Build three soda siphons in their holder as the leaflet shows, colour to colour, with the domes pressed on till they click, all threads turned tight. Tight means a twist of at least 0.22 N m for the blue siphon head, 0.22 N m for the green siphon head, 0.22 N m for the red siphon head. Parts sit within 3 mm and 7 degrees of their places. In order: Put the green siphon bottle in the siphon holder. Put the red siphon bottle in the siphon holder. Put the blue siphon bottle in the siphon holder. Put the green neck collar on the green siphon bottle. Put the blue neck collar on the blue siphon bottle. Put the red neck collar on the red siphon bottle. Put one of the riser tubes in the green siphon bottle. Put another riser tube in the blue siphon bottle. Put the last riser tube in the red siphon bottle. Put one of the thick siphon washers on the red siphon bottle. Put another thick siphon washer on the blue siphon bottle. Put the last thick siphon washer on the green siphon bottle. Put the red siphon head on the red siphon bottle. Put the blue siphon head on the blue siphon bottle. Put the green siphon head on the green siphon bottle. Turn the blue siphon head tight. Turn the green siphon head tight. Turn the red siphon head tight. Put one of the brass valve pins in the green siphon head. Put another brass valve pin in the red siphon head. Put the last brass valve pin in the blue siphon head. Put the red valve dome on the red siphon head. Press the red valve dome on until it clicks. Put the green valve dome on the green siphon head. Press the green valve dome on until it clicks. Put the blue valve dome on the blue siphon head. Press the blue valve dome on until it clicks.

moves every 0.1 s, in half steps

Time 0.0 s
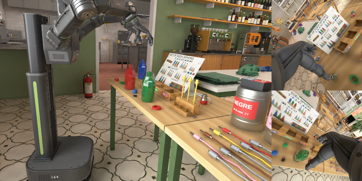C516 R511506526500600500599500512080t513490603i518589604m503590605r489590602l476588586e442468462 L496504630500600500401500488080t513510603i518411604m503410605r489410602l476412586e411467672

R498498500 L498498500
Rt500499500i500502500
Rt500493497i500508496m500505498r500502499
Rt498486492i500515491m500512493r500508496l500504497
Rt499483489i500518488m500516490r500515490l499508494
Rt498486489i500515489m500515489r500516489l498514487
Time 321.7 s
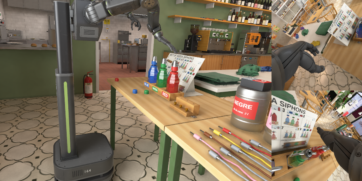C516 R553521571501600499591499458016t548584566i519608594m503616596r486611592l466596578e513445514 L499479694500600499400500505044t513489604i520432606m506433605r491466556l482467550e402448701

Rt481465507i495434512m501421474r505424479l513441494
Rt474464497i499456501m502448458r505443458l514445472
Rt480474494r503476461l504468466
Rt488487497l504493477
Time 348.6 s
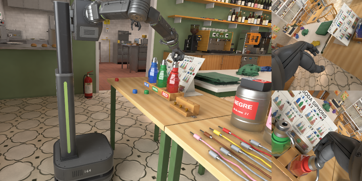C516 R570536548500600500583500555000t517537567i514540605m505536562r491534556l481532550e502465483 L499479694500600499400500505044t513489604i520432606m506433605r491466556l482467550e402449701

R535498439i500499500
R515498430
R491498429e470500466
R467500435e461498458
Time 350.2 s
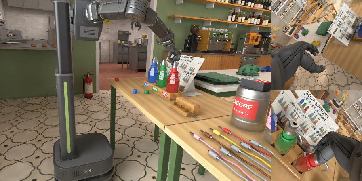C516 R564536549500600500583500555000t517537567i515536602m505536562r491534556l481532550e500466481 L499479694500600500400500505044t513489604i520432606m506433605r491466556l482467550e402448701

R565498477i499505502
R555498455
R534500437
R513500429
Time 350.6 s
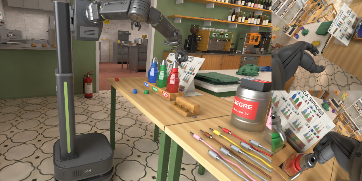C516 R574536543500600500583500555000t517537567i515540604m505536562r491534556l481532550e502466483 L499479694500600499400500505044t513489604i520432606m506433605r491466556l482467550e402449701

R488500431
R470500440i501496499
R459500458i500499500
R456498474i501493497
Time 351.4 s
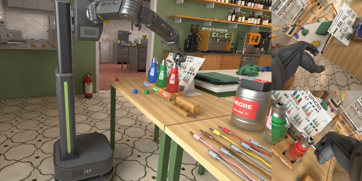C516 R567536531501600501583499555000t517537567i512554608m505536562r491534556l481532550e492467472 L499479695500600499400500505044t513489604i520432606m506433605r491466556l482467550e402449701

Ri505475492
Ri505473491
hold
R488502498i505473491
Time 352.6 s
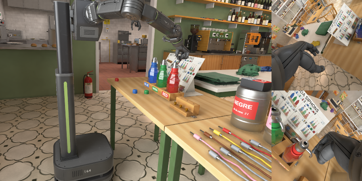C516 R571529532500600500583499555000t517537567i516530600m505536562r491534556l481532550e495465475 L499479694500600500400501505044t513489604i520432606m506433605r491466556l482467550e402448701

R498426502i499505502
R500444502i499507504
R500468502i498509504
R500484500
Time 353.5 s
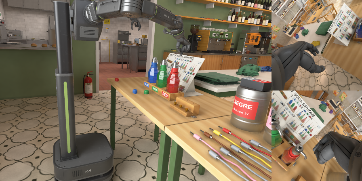C516 R571520532500600500583500555000t517537568i514540605m505536562r491534556l481532550e493463474 L499479694500600500400500505044t513489604i520432606m506433605r491466556l482467550e402448701

Rt499493525i500523504m500504519
Rt497472536i500538502m499523537
Rt496457528i503538499m500544537
Rt497461512i505528496m500544522l501500500
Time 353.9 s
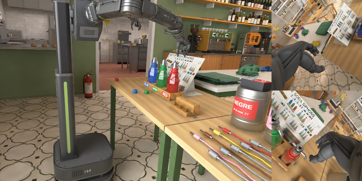C516 R571520532500600500583500555054t514506605i516579607m504566604r491534556l481532550e493463474 L499479694500600500400500505044t513489604i520432606m506433605r491466556l482467550e402448701

Rt498476500i505515497m502533506
Rt499490498
hold
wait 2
R496500497500502500500i500499501
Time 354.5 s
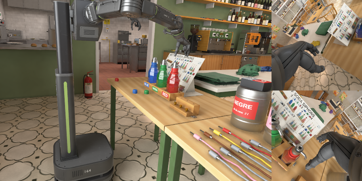C516 R571520532500600500583500555080t512490603i520589604m505589605r491534556l482532550e493463474 L499479694500600500400500505044t513489604i520432606m506433605r491466556l482467550e402448701

R496508487500512500500t500505501i500490501m500494500
R494520477500522500500t500511501i500485501m500488500
R494530464500534500500t500512501m500488500
R493536458500540500500t500512500i500490500m500488500
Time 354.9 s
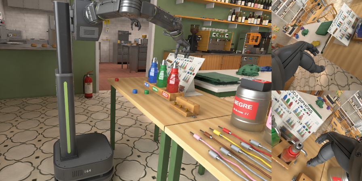C516 R571523529500600500589500545065t512500605i520575605m505579605r491534556l482532550e492464472 L499479694500600499400500505044t513489604i520432606m506433605r491466556l482467550e402448701

R494536456500544500500t500511500i500490500m500488500
R494538456500544500500t500511500i500495500m500490500
R494538456500544500500t500505500i500496500m500495500
R494538456500544500500t500503500i500498500m500497500
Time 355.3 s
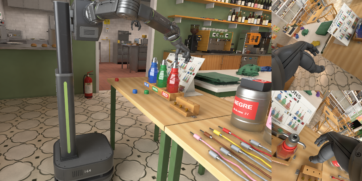C516 R570530521500600500598500519043t512512605i520567605m505567605r491534556l482532550e490466471 L499479694500600499400500505044t513489604i520432606m506433605r491466556l482467550e402448701

R494538456500544500500t500502500i500497500
R494538456500544500500t501508499i500495499m500495499r500500498l500501498
R494538454498544500500t500501500i500499500m500499500r501500500l500501500
R492540454498544500500i500501500m500501500r500500501
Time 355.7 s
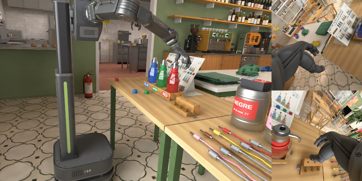C516 R569537513500600501600500492034t513516604i520563605m505563605r492534555l482533549e489468470 L499479694500600500400500505044t513489604i520432606m506433605r491466556l482467550e402448701

R494538456498544498500r500500501l500500501e509504506
R494538456500544498500e511502508
R494538456500544500500e516502513
R494538456500544500500
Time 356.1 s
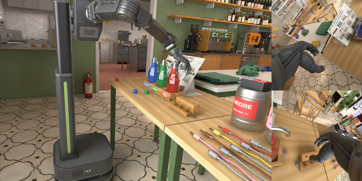C516 R569545505500600501594500465039t512514605i520565605m505565605r492534556l482533550e491469471 L499479694500600500400500505044t513489604i520432606m506433605r491466556l482467550e402448701

R494538456500544500500
R494538454500544500500
R494538456500544500500
R494538456498542500500
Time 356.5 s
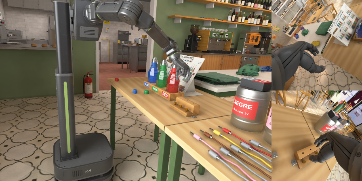C516 R568552497500600501581500441039t512514605i520565605m505565605r492534556l482533550e493470473 L499479694500600500400500505044t513489604i520432606m506433605r491466556l482467550e402448701

R494538456498542500500
R494538456498544500500
R494538456500544500500
R494538456500544500500
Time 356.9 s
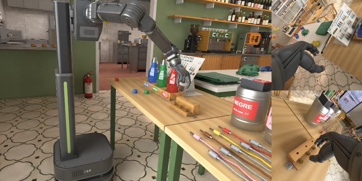C516 R567559489500600500562500422039t512514605i520565605m505565605r492534556l482533550e496473477 L499479694500600500400500505044t513489604i520432606m506433605r491466556l482467550e402448701

R494544456500542500500
R495552462500538500500
R495554473500526500500
R497546485500514500500
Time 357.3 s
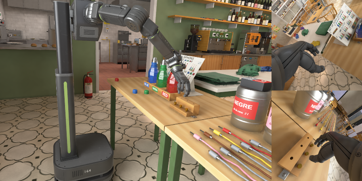C516 R567568482500600501542501409039t512513605i520565605m505566605r492534556l482533550e500478482 L499479694500600500400500505044t513489604i520432606m506433605r491466556l482467550e402448701

R497528493
hold
hold
hold
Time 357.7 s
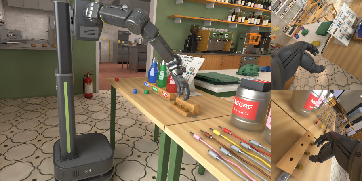C516 R567572481500600501540501408039t512513605i520565605m505566605r492534556l482533550e501480483 L499479694500600500400500505044t513489604i520432606m506433605r491466556l482467550e402448701

hold
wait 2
R496510499498500500500t500506500i500495500m500495500
R496524499
R496538501498502500500t500506500i500495500m500495500
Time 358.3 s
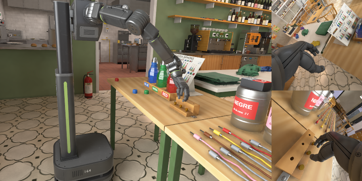C516 R566575481500600500540500408030t512518605i520561605m505561605r492534556l482533550e502481484 L499479694500600500400500505044t513489604i520432606m506433605r491466556l482467550e402448701

R496546501t500505500i500495500m500495500
R496544501t500505500i500495500m500495500
R496534499t500505500i500495500m500495500
R498520500t500505500i500495500m500495500
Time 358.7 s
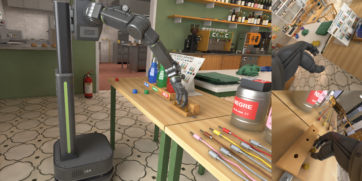C516 R566582481500600500539500408019t513524605i520555605m505555605r492534556l482533550e503486488 L499479694500600500400500505044t513489604i520432606m506433605r491466556l482467550e402448701

Rt500505500i500495500m500495500
Rt500505500i500495500m500495500
Rt500505500i500495500m500495500
Rt500501500i500495500m500495500
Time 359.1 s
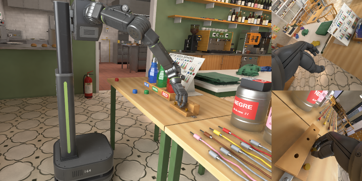C516 R566583481500600500539500408009t512528605i520550606m505549605r492534556l482533550e503487489 L499479694500600500400500505044t513489604i520432606m506433605r491466556l482467550e402448701

Ri500500499m500495500
Ri500501499m500495499
Rt501508498i500496499m500499499
Rt501514496i499493499m500498498r500500498l501500498
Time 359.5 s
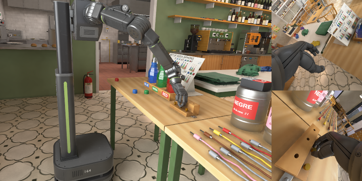C516 R566583481500600500539500408007t513528605i520550605m505547605r492534556l482533550e503487489 L499479694500600500400500505044t513489604i520432606m506433605r491466556l482467550e402448701

R498494500t501511497i499494499m500499499
R498480500t501510497i499494498m500497498r500500497
R497460504500498500500t501511497i498492498m500496498l500500498
R491436515500494500500t501512496i498492497m500495498r500500498
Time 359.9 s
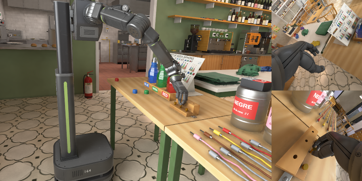C516 R566579482500600499540499408006t512529605i520549606m505547605r492534553l482533547e503485487 L499479694500600500400500505044t513489604i520432606m506433605r491466556l482467550e402448701

R480420529500486500500r500500498l500500498
R466418553500474500500t502514496i498491497m500495498r500500498l501500498
R454424575500464500500t502515495i498491497m500494497r500500498e468456453
R447432588500458500500t502516494i498490496r500500498l500501498e470464462
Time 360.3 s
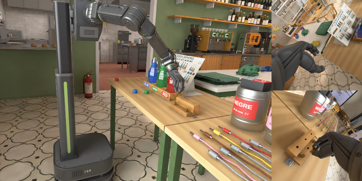C516 R560565492501600499555499416006t512530605i520550606m505547605r492534550l483533545e497476478 L499479694500600500400500505044t513489604i520432606m506433605r491466556l482467550e402448701

R446436594500456502500r500500498l500500498
R448438594500456502500r500501498l500500498
R450440595502456502500l500501499
R454440595502456502500
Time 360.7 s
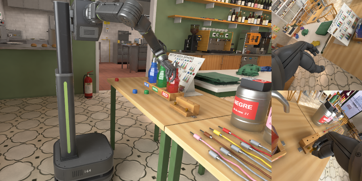C516 R552554508500600499575499434006t512530605i520549606m506547605r492534548l482534543e493472473 L499479694500600499400500505044t513489604i520432606m506433605r491466556l482467550e402448701

R460438596502456502500
R470438598500454500500r499501499
R478438600500454500500
R486438601500454500500e525482521
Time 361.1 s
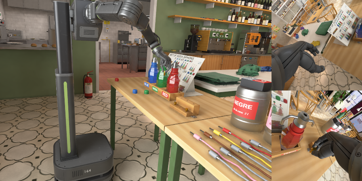C516 R547543526501600499590499457006t512530605i520549606m506547605r491535547l482535543e493471473 L499479694500600500400500505044t513489604i520432606m506433605r491466556l482467550e402448701

R491438602502456502500e530478526
R500438602502456502500e534478537
R506438601502456502500e537478541
R512438602500456500500e539474544
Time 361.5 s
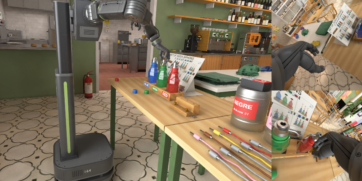C516 R547532544500600499599500483006t512530605i520549606m506547605r491535547l482535543e498467478 L499479694500600500400500505044t513489604i520432606m506433605r491466556l482467550e402448701

R518438603500456500500e541472552
R522438604500456500500t503515495i498489496r500501499e541472556
R522440602502456500500e537474555
R518454591502460500500e533478555
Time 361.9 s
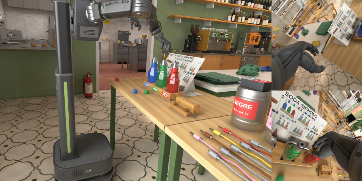C516 R551521563500600499599501510005t513530605i521549606m506547605r491536547l482535543e505462488 L499479694500600500400500505044t513489604i520432606m506433605r491466556l482467550e402448701

R515474576502468498500e527484550
R509498548502478498500
R504516523
R499518506
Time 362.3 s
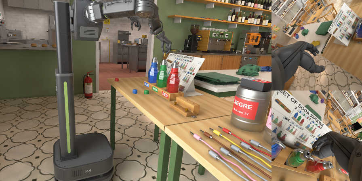C516 R553521572500600499597500523005t513530605i521549606m506547605r491536547l482535543e509460494 L499479695500600499400500505044t513489604i520432606m506433605r491466556l482467550e402448701

hold
R498504498
hold
hold
